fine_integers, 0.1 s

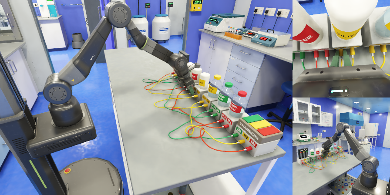R 742 -146 39, 45 -9 -89, -19 -98 0, 13. Base. Camera 125 -812 547, 37 77 -53, 90 -44 -2
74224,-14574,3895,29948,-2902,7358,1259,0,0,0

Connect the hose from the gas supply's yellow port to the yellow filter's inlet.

75836,-14870,4116,29693,-2884,8143,0,26,-6,1
